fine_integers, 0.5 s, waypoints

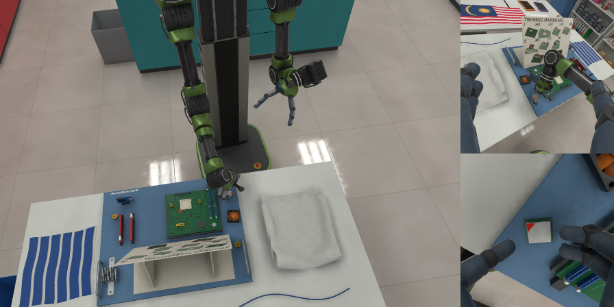R 568 -148 790, -1 1 -100, 64 -77 -1, 46, tips 0 -32 130, 12 31 131, -12 31 131. L 490 63 1200, 62 -64 -45, -62 -75 23, 126, tips 0 75 145, 12 -74 147, -12 -74 147. Base. Camera 1322 -294 2247, -55 11 -83, 24 97 -3
56794,-14760,79021,-29447,-10684,40,4625,0,-3241,12973,1151,3094,13068,-1151,3094,13068,48997,6295,120026,22174,-6174,12136,12610,0,7515,14544,1151,-7407,14654,-1152,-7407,14654,0,0,0

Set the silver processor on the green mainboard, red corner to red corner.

56793,-14878,78339,-29440,-10672,38,4634,0,-3248,12966,1151,3110,13107,-1151,3110,13107,49090,6306,119997,22180,-6174,12124,9083,0,5341,14583,1151,-5192,14693,-1151,-5192,14693,5,-1,0
